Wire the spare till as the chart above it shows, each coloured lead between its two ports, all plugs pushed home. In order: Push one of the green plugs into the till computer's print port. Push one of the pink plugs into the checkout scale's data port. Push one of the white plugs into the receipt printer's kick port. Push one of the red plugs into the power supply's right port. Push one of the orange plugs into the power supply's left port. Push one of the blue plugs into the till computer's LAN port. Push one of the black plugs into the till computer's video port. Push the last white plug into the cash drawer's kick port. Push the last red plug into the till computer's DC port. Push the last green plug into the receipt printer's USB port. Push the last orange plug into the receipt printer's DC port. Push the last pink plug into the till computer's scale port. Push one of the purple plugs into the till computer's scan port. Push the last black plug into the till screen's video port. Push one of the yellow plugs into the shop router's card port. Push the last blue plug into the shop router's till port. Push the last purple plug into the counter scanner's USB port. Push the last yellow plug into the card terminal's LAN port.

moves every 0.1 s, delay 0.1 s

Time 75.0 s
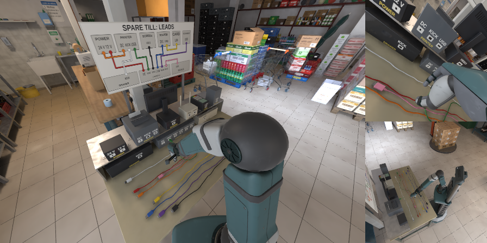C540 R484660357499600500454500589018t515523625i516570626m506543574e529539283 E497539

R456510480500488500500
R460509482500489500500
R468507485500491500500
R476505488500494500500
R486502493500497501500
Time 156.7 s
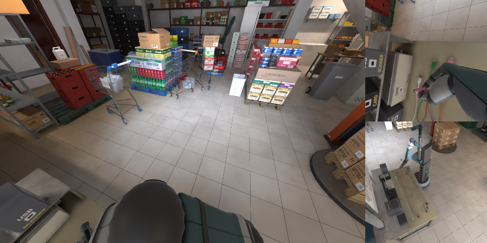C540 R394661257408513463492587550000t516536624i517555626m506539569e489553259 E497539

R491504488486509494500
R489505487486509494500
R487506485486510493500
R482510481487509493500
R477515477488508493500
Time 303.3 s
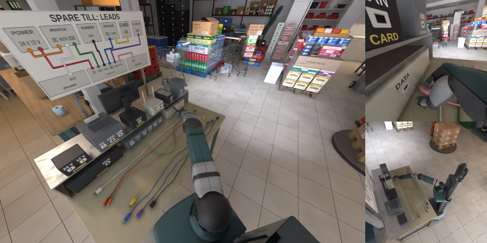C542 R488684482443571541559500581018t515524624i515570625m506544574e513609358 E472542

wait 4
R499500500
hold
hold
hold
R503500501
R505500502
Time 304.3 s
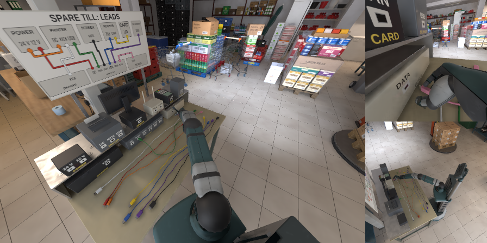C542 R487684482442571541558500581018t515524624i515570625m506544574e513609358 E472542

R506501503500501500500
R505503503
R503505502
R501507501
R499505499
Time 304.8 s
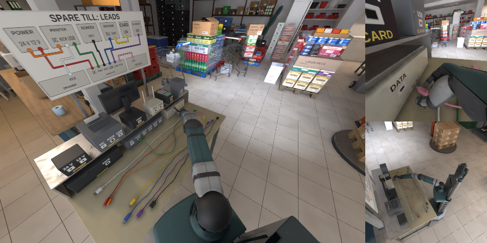C542 R490686484443571542559500581018t515524624i515570625m506544574e514611359 E472542

R497502497
R496499496
R496499496500499500500
R496499497
R496499497
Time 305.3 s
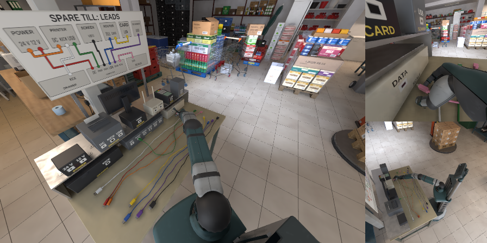C542 R488687482443571541559500581018t515524624i515570625m506544574e513610359 E472542

R497498497
R497498497
R496498497500499500500
R496499496
R496499497
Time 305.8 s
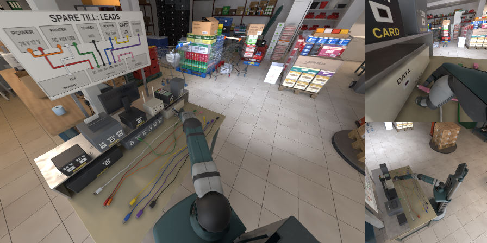C542 R486686481442571541558500581018t515524624i515570625m506544574e512608358 E472542

R497499497
R498499498
hold
hold
hold
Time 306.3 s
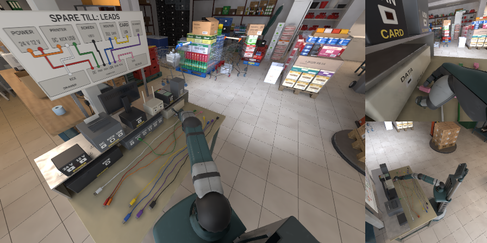C542 R485685480442571540558500582018t515524624i515570625m506544574e512606358 E472542

hold
R498500498
R497499497500499500500
R496499497
R496500497
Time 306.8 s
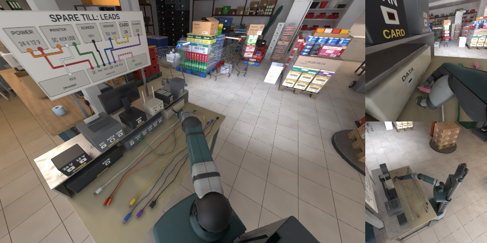C542 R484685479442571540557500582018t515524624i515570625m506544574e512605358 E472542

R496501496500499500500
R496501496
R497502497i499500501
R497502498
hold
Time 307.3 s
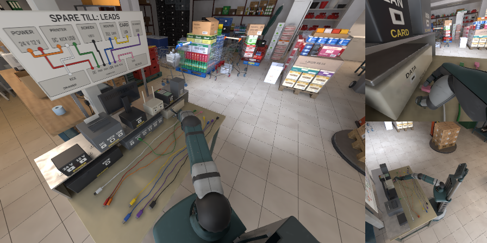C542 R483685477441571540556500583018t515524624i516570625m506544574e511604357 E472542

R498503499
hold
hold
Ri500498499
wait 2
Ri499498499
hold
Ri499499500
hold
R499503499
Ri499500500
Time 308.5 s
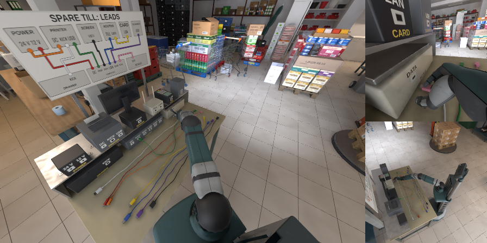C542 R482685477441570540556500583018t515524624i515569625m506544574e511603357 E472542

hold
Ri499500500
hold
hold
Ri499501500
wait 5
Ri500501501
hold
hold
R499503500i499501500
R499502501
R500500501
Ri499502500
R499499500
R499498500
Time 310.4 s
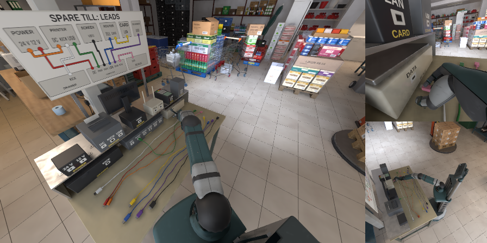C542 R482685477441571540556500583018t515524624i515569625m506544574e511603357 E472542

R499498500
Ri500499500
R500499499
hold
R500500500
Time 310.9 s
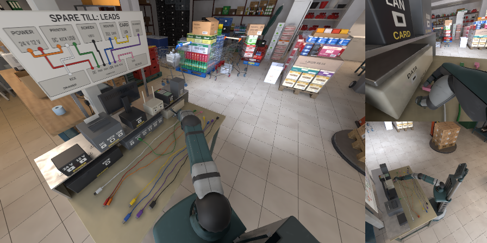C542 R482684477441571540556500583018t515524624i515570625m506544574e511603357 E472542

hold
hold
hold
hold
hold
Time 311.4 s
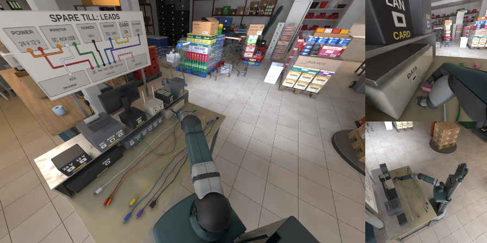C542 R482684477441571540556500583018t515524624i515570625m506544574e511603357 E472542

R501502499t500505500i501494500
R502503499498501501500
R502502500497502502500t500505500i500494500
R502501502497503503500t500505500i500495500
R503500503496503503500t500504500i500495500
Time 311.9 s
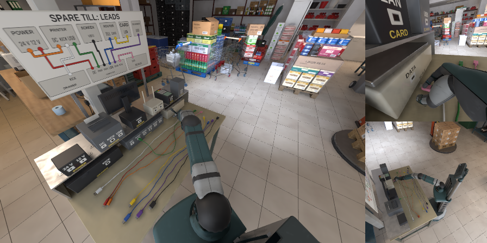C542 R483685477441570539558504582010t516528624i516564626m506544574e511603357 E472542

R503501503496503502500t499504500i500495500
R503501503496503502500t499504500i500495500
R503500503496503503500t499505500i500495500
R503500504496503503500t500505500i500495500
R503501504496503503500t500505500i500495500
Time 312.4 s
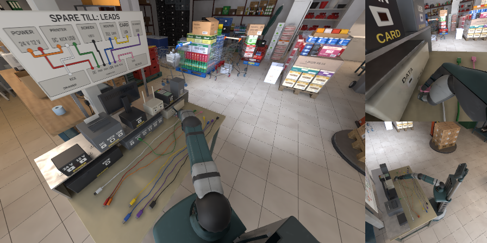C542 R484685478439570537562512578000t515535625i516556626m506544574e511605358 E472542

R502500503497503502500t500505500i500496500
R502500502498502502500t500505500i500498500
R502500502t500503500
R501500502501500500500t501510497i502490497m500500499
R501501502505496496500t501505498i501495498m500500497
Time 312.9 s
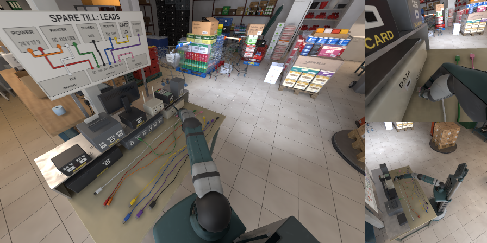C542 R485685480438570537564517575000t515539625i517552626m506544574e512607358 E472542

R501501501510492492500
R501501500513491490500m500500497
R500501500514492491500m500500497
R500501500514493491500m500500497
R500502500513494492500t500504499
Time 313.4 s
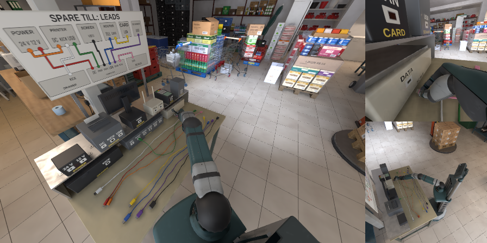C542 R486686480444571543555493583000t515540624i517551625m506544570e512607358 E472542

R499501500508497495500t501509497i502491497
R499501500503499499500t502521491i504479491
Rt503529486i505472485m500501498
R500500500500500500500t504531484i506469482m500500497
Rt505529486i506471484m500500497
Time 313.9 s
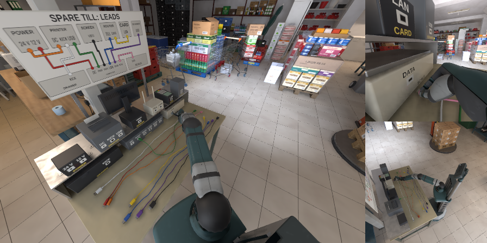C542 R486686480446569548550481584000t514542624i517549625m506544567e512607358 E472542

Rt505523490i505476488m500500497
Rt504518493i503481491m500501498
Rt504513495i503486494m500501500
Rt503508498i501491497m500500502
Rt503506498i501493497m500499504
R500500500499500501500t502507498m500499504
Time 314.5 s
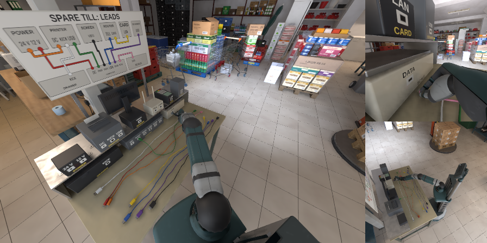C542 R486686480446569548550481584000t513540624i517549625m506545565e512607358 E472542

R500500501494503504500t502509497
R501500501488505507500t502510497i501491497m500501500
R501500501488506508500t503511496i502490496m500500498
R501500500490505507500t503512496i502489496m500500498
R501501500492505506500t503513495i502488495
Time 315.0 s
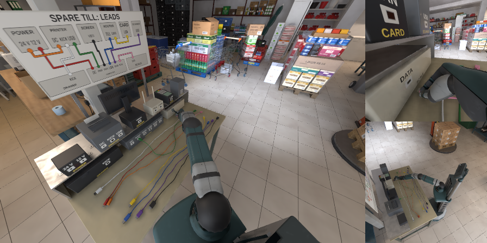C542 R486686481442570542557498582000t514541624i517550625m506544567e512607358 E472542

R500501500492505505500t503514495i502487495
R500501500492505505500t503515495i502486494
R501501500493505506500i503485494
R501501500493506506500t503513496i502488495m500501498
R501501501493506506500t502504499i501497499m500500497
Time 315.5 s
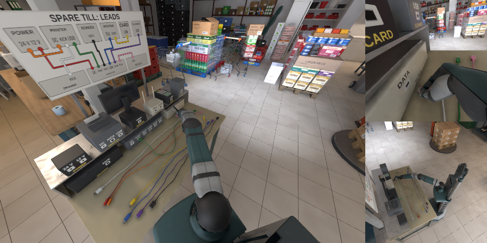C542 R486686480439569538564516575000t513541624i517549625m506544566e512608358 E472542

R501501501493507506500t502501500i500503501m500500501
R501500501493507507500t502501499i500504501m500499505
R500501501493508507500t502504498i501500500m500499506
R500501501494507506500t502506498i501498499m500500503
R501501501496504504500t501505498
